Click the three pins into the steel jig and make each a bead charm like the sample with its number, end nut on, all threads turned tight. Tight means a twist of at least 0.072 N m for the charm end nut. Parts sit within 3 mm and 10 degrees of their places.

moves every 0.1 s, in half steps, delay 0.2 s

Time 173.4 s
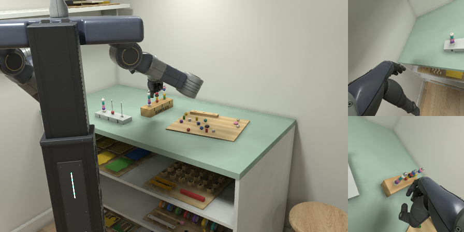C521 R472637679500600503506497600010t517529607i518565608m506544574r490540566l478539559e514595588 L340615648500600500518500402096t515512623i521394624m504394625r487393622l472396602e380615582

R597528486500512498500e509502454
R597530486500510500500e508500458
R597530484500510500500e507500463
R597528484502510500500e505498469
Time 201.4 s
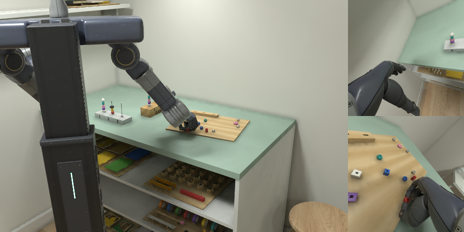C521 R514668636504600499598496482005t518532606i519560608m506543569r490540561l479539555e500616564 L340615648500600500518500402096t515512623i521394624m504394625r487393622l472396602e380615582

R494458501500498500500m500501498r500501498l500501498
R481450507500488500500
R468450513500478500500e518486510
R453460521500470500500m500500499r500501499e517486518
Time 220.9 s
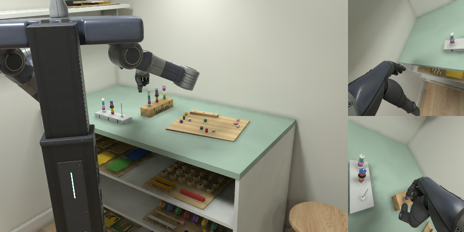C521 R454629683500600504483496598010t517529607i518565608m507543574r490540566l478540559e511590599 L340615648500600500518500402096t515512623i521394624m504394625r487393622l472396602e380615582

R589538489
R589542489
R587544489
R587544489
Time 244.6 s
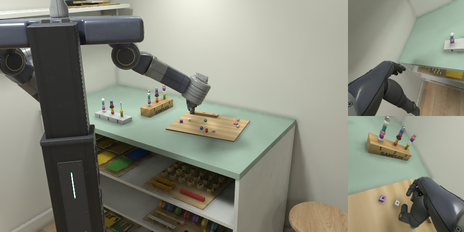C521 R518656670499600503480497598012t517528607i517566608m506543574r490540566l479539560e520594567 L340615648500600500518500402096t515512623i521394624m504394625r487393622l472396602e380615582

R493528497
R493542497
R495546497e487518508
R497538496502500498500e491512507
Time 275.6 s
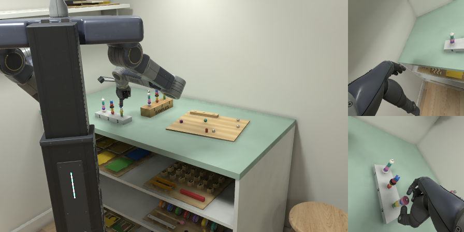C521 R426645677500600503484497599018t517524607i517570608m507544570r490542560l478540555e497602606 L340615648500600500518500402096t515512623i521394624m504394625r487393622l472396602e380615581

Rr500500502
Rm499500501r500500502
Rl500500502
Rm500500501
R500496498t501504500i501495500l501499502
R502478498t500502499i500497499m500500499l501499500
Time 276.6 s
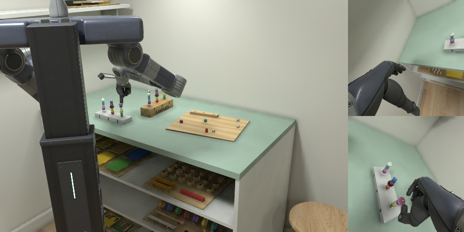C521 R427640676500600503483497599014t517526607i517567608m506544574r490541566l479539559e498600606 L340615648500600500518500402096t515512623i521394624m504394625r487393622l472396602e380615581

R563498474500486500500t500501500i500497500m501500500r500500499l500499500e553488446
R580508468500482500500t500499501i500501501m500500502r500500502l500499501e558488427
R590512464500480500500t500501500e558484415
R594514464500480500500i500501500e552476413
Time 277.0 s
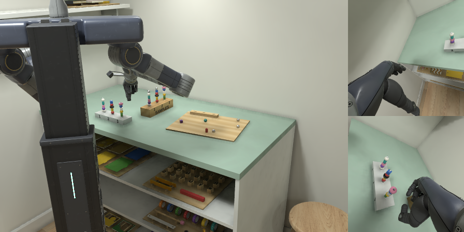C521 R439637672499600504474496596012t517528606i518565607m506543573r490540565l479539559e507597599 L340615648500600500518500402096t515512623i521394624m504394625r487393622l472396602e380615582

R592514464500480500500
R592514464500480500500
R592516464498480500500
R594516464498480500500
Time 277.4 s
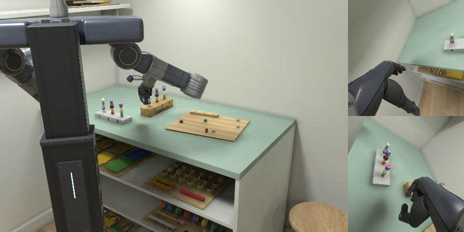C521 R460641664499600504459496591012t517528606i518566608m506543574r490540566l479539559e518593579 L340615648500600500518500402096t515512623i521394624m504394625r487393622l472396602e380615582

R594514466500480500500
R592514464500480500500
R592516464500478500500
R592516464500478500500
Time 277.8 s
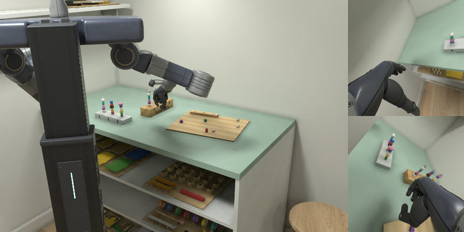C521 R481645657498600503446496584012t517528606i518566608m506543574r490540566l479539559e523587563 L340615648500600500518500402096t515512623i521394624m504394625r487393622l472396602e380615582

R592514464500480498500e496502476
R592514464500480498500e498500488
R592516464500478500500e498504498
R592516464500478500500e501500508
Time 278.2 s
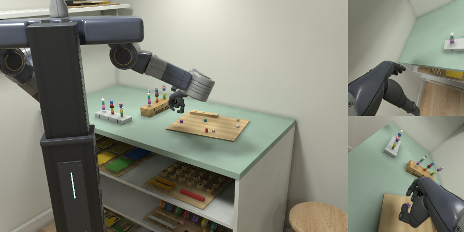C521 R502648649498600503434496575012t517528606i518566608m506543574r490540566l479539559e522587554 L340615648500600500518500402096t515512623i521394624m504394625r487393622l472396602e380615582

R592516466500480498500e504496516
R592516466500480498500e506494525
R590514464500480500500e507490535
R586512465500480498500
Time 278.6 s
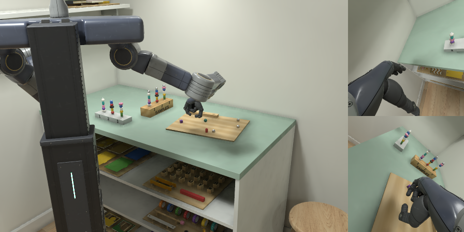C521 R523652642497600503423496564012t517528606i518566608m506543574r490540566l479539559e522588555 L340615648500600500518500402096t515512623i521394624m504394625r487393622l472396602e380615582

R578512470500482498500
R559510477500488498500
R540506482498492498500
R521502489
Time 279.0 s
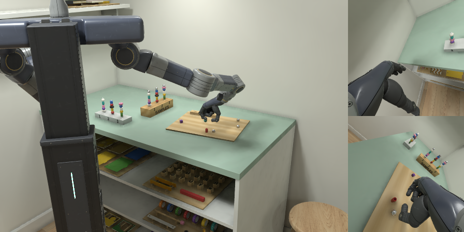C521 R542655635496600503415496552012t517528606i518566608m506543574r490540566l479539559e524586564 L340615648500600500518500402096t515512623i521394624m504394625r487393622l472396602e380615582

hold
hold
hold
R497514496500504500500
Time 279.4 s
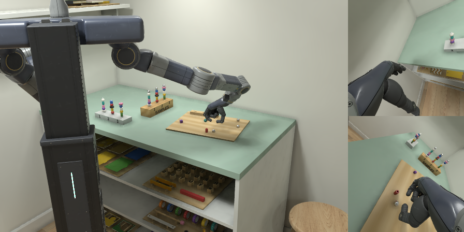C521 R546656634497600502414496550012t517528606i518566608m506543574r490540566l479539559e524585568 L340615648500600500518500402096t515512623i521394624m504394625r487393622l472396602e380615582

R497530494502510500500
R495540493502512500500
R495544493500510500500
R497538494e494512511
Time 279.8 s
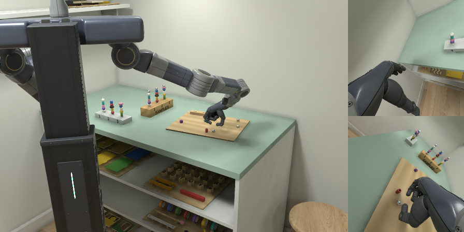C521 R545661633497600502416496554012t517528606i518566608m506543574r490540566l479539559e523587568 L340615648500600500518500402096t515512623i521394624m504394625r487393622l472396602e380615582

R498528498e494506515
R498512498e498504510
R498502498
hold
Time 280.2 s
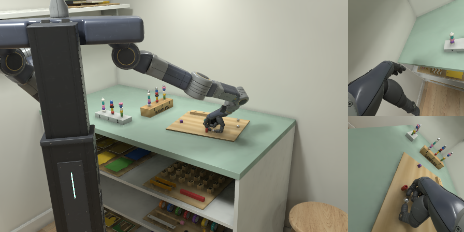C521 R545669633497600502418496557012t517528606i518566608m506543574r490540566l479539559e521590569 L340615648500600500518500402096t515512623i521394624m504394625r487393622l472396602e380615582

Rt500504500i500496500
Ri500495500
Rt500504500
Ri501495500
Ri501495500
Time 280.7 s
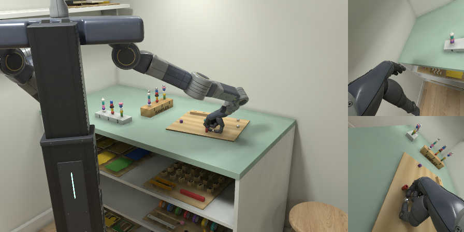C521 R545669633497600502418496557007t517531606i518562608m506543574r490540566l479539559e521590569 L340615648500600500518500402096t515512623i521394624m504394625r487393622l472396602e380615582

Rt501502500i501495500
Rt501500499i500499499r500500499
Rt501502498i500498498m500500497r500500497l500501498
Rl501500497
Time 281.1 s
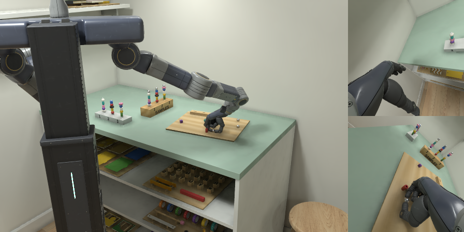C521 R545669633497600502418496557004t517532607i519559608m506543574r490540566l479539559e521590569 L340615648500600500518500402096t515512623i521394624m504394625r487393622l472396602e380615582

Rt500504499i500496499m500500497r500500497l501501497
Rm500500497r500500497l501501498
Rm500500497l500500498
Ri501496498m500500497r500500497l500500498
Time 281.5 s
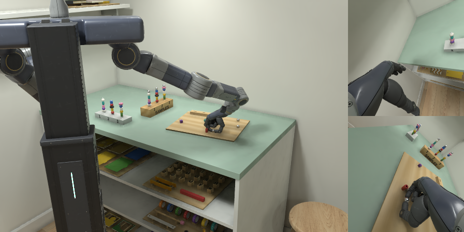C521 R545669633497600502418496557003t518533606i518559608m506544571r490540563l479539556e521590569 L340615648500600500518500402096t515512623i521394624m504394625r487393622l472396602e380615582

R498494498m500500497l500500498
R498476498
R494458499m500501498r499501498l500501498
R481450505
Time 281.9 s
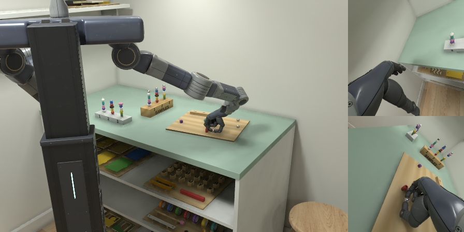C521 R545668633497600502418496557003t518533606i518559608m506544567r491540560l479540554e521590569 L340615648500600500518500402096t515512623i521394624m504394625r487393622l472396602e380615582

R464452513
R441464525500498500500m500500499r500501499e505490479
R424476534500496500500e502494488
R411480540500494500500e497504496
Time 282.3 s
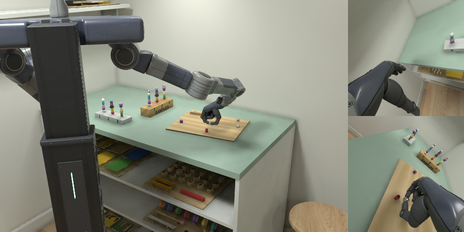C521 R539658635497600502418497557003t518533606i519559608m506545565r490541558l478541552e523588563 L340615648500600500518500402096t515512623i521394624m504394625r487393622l472396602e380615582

R403480543e498504502
R403478543502496500500e499502510
R403478541502494502500e501498518
R401480541500494502500
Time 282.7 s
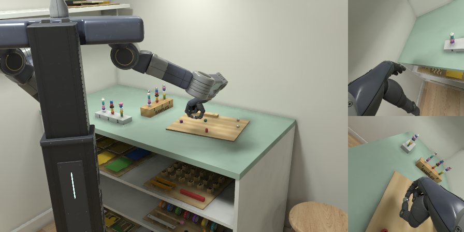C521 R519654645498600502416497554003t518533606i519559608m506544565r490542558l479541552e523587561 L340615648500600500518500402096t515512623i521394624m504394625r487393622l472396602e380615582

R403480543500496500500
R403480543500496500500
R401480543502496500500e497496549
R401480543502496500500e496492555
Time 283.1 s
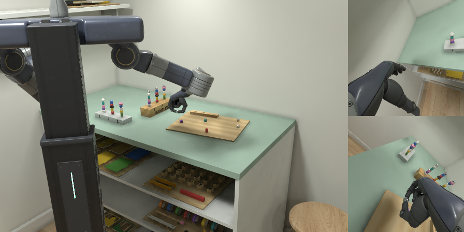C521 R498650655497600501414497550003t518533606i519559608m506544565r490542558l479541552e523587567 L340615648500600500518500402096t515512623i521394624m504394625r487393622l472396602e380615582

R403478541500494502500e493492560
R403478541500494502500e488494567
R403480543502496500500e484492569
R403480543502496500500e478490572
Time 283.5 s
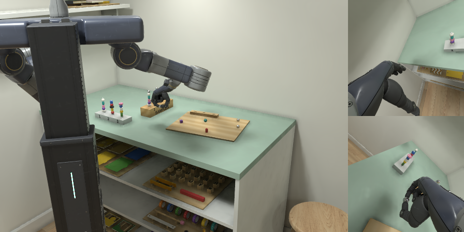C521 R476645664497600501412497547003t518533606i519559608m506544565r490542558l479541552e522586579 L340615648500600500518500402096t515512623i521394624m504394625r487393622l472396602e380615582

R403480543500496500500e471490575
R403480543500496500500e465490576
R403480541502496500500e459488577
R403482541502496500500e453488576
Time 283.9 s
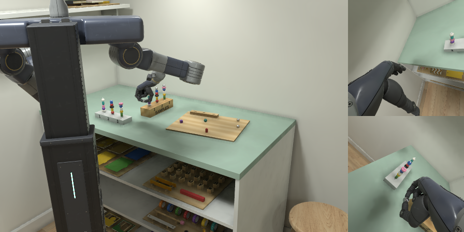C521 R455641675497600501410497544003t518533606i519559608m506544565r490542558l479541552e517583595 L340615648500600500518500402096t515512623i521394624m504394625r487393622l472396602e380615582

R403484543502496502500e444488575
R401488543502494502500e436490572
R401492543e427494569
R401498541500496500500e421496564
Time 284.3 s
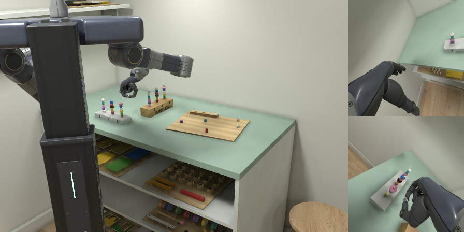C521 R433638685497600501409497541003t518533606i519559608m506544565r490542558l479541552e507580612 L340615648500600500518500402096t515512623i521394624m504394625r487393622l472396602e380615581

R403500541502496500500e414496559
R407502540502496500500e408500550
R414504537502496500500e409498542
R433502528502496500500
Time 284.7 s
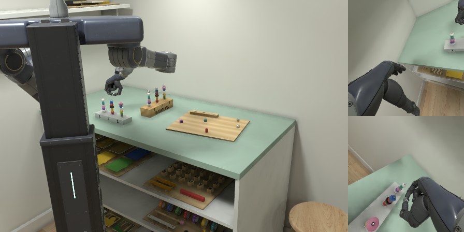C521 R411638695497600501407497537003t518533606i519559608m506544565r490542558l479541552e489579626 L340615648500600500518500402096t515512623i521394624m504394625r487393622l472396602e380615582

R456500519
R479500507
hold
hold
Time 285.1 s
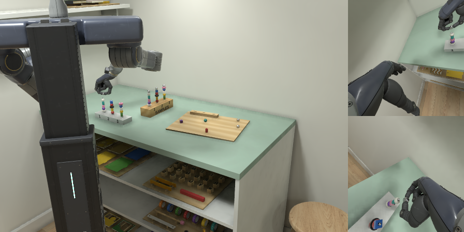C521 R398639701497600501406497535003t518533606i519559608m506544565r490542558l479541552e473578633 L340615648500600500518500402096t515512623i521394624m504394625r487393622l472396602e380616582

R501498496
hold
R499500490
R498502484
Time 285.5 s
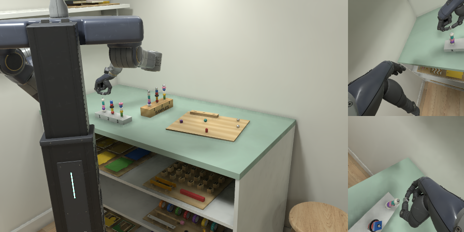C521 R398639701497600501407497535003t518533606i519559608m506544565r490542558l479541552e473578633 L340615648500600500518500402096t515512623i521394624m504394625r487393622l472396602e380615582

R498506484
R498510486
R497512490
R497510496
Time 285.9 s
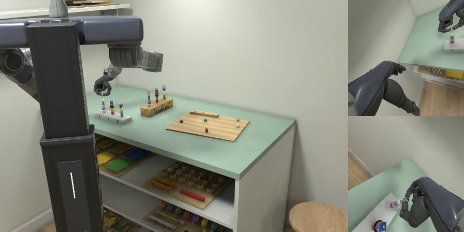C521 R398640698497600501407497535003t518533606i519559608m506544565r490542558l479541552e474579632 L340615648500600500518500402096t515512623i521394624m504394625r487393622l472396602e380615582

R500508498
R499506496
hold
R500500498
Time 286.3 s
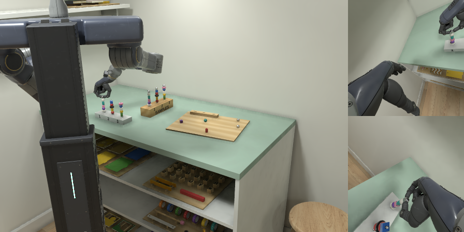C521 R398643698497600501407497535003t518533606i519559608m506544565r490542558l479541552e474581632 L340615648500600500518500402096t515512623i521394624m504394625r487393622l472396602e380615582

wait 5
R501500496
hold
hold
hold
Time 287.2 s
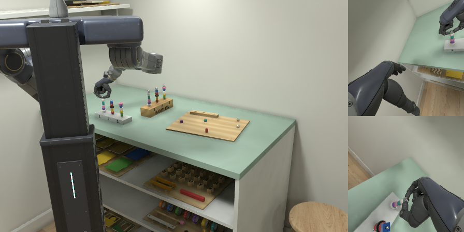C521 R398643698497600501407497535003t518533606i519559608m506544565r490542558l479541552e474581632 L340615648500600500518500402096t515512623i521394624m504394625r487393622l472396602e380615582

R500500498500526500500e512488500
R502500498500552500500
R503500495500558500500
R501500496500558502500e510480502
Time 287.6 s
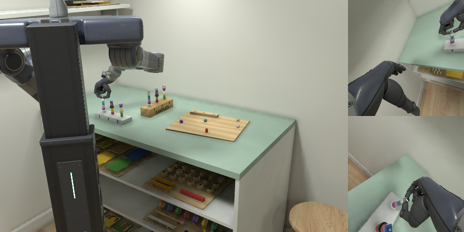C521 R398643698498600502412497548003t518533606i519559608m506544565r490542558l479541552e475580632 L340615648500600500518500402096t515512623i521394624m504394625r487393622l472396602e380615581

R497500496500558500500e498508498
R497500496500564500500e487540492
R499498496500572500500e474560488
R499498496500580500500
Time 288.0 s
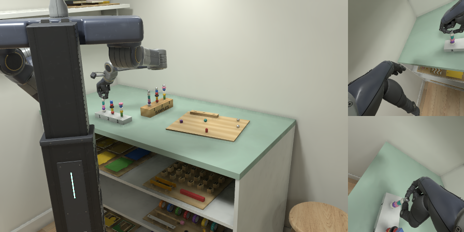C521 R398643697498600503441497581003t517533606i519559608m506544565r490542558l479541552e479576632 L340615648500600500518500402096t515512623i521394624m504394625r487393622l472396602e380615581

R500500498500588500500
R499500496500590500500
R499498496500580498500
R499498496500560498500t500502499i500497498e435494510
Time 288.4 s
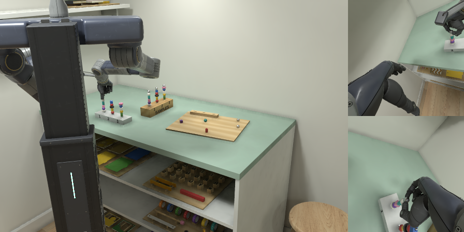C521 R398643697499600503500497600003t517533606i519559608m506544565r490542558l479541552e471586631 L340615648500600500518500402096t515512623i521394624m504394625r487393622l472396602e380615581

R501498496500532498500t500501500i500499500
Rt500499500i500501500
Rt500497500i500502500
Rt500496500i500504500
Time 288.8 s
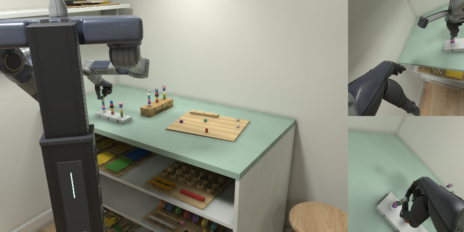C521 R398643697501600503535496593004t517533606i518559608m506544565r490542558l479541552e458586632 L339615648500600500518500402096t515512623i521394624m504394625r487393622l472396602e380615581

R500500498t500495501i500506499m500500501r500500501l500500501
Rt500497500i499505500m500499505r500500503l500499504
Rm500499507r500500504
Rm500500506r500500504l500500502
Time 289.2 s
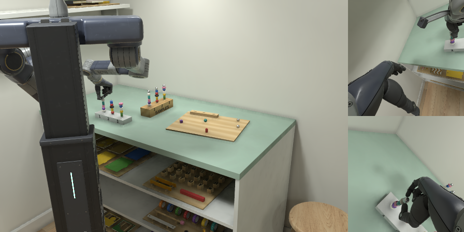C521 R398643697501600503535497593011t517528607i518565608m506544565r490542558l478541553e458586632 L340615648500600500518500402096t515512623i521394624m504394625r487393622l472396602e380615581

Rm500500504r500500503l500500502
Rm500500503
Rr500500502
Rl500500502
R502492498
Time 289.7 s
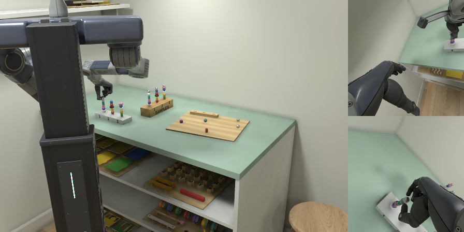C521 R398643697501600503535497594012t517528606i517566608m506543573r490542563l478540557e458586632 L340615648500600500518500402096t515512623i521394624m504394625r487393622l472396602e380615581

R506474497r500499501l501500501
R514458496l501500501
R529458492500504500500r500499501
R551466488500506500500l500499501
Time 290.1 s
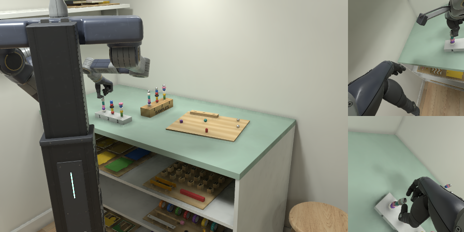C521 R399640697501600503535496594012t517528606i517566608m506543574r490541565l478540559e459585633 L340615648500600500518500402096t515512623i521394624m504394625r487393622l472396602e380615581

R575476487500508500500e565496490
R592484482500510500500e578500482
R602486481500510500500e583504474
R604488480500508500500e584506465
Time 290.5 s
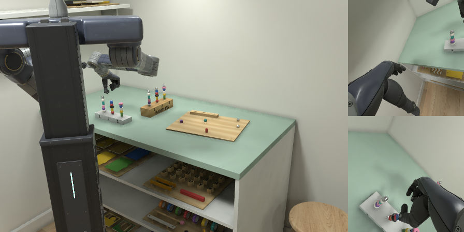C521 R412633694501600504540496592012t517528606i517566608m506543574r490540566l478539560e469584632 L340615648500600500518500402096t515512623i521394624m504394625r487393622l472396602e380615581

R604488480498508500500e577504462
R604488479498510498500e573502459
R604490479500510498500e570502453
R604494480500510500500e567502448
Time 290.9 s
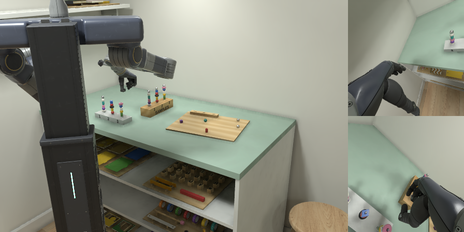C521 R436630691501600503546497589012t517528606i517566608m506543574r490540566l478539560e488585624 L340615648500600500518500402096t515512623i521394624m504394625r487393622l472396602e380615582

R604498480500510500500e561504445
R604506480500510500500e554506441
R604512480500510500500e548506440
R602516481500510498500e544506439
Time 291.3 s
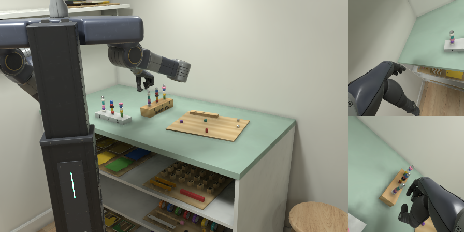C521 R460630686501600504553496585012t517528606i517566608m506543574r490540566l478539560e504585612 L340615648500600500518500402096t515512623i521394624m504394625r487393622l472396602e380615582

R602520481500510498500e536508440
R602522481500510500500e532506441
R602522481500510500500e528504441
R602520479500510500500e522504446
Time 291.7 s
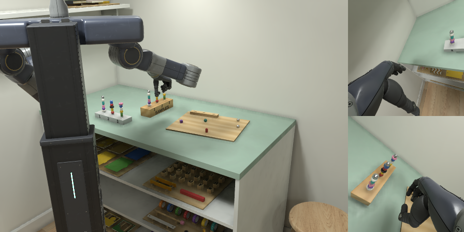C521 R483634683502600503559496580012t517528606i517566608m506543574r490540566l478539560e514587598 L340615648500600500518500402096t515512623i521394624m504394625r487393622l472396602e380615582

R600520479500510500500e519502449
R600520481500510500500e514502456
R602520481500510498500e510502460
R602522481500510498500e509500464
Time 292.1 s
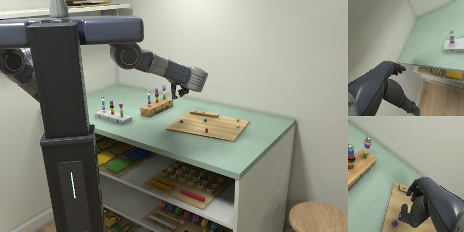C521 R506639679502600503565497576012t517528606i517566608m506543574r490540566l478539560e519588585 L340615648500600500518500402096t515512623i521394624m504394625r487393622l472396602e380615582

R602522481502510500500e508498471
R602520481502510500500e506498475
R602520479500510500500e504498483
R602520481500510500500e503498491
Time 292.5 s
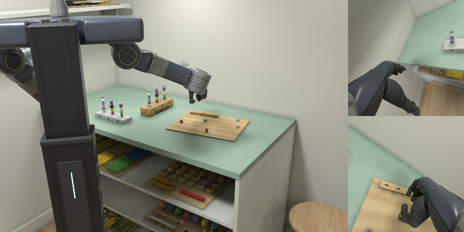C521 R530645675502600502571497571012t517528606i517566608m506543574r490540566l478539560e521588577 L340615648500600500518500402096t515512623i521394624m504394625r487393622l472396602e380615582

R602520481502510498500e502498498
R600520481502510498500e501498504
R600520479500510500500e500496512
R598520481500510500500e497496523
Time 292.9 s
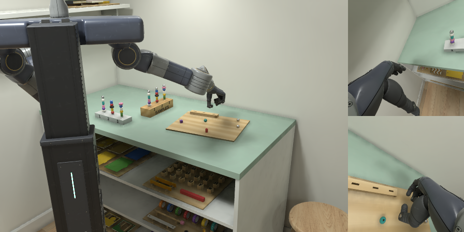C521 R550649672502600502575497566012t517528606i517566608m506543574r490540566l478539560e522587574 L340615648500600500518500402096t515512623i521394624m504394625r487393622l472396602e380615582

R596518482502508498500e497496533
R584516483502508498500
R563512487
R539506490500504498500
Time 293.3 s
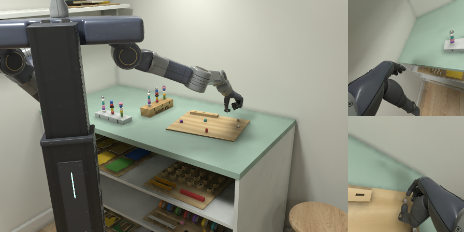C521 R575655667502600502580497560012t517528606i517566608m506543574r490540566l478539560e522586579 L340615648500600500518500402096t515512623i521394624m504394625r487393622l472396602e380615582

R515500494
R502498498
R498498498
hold
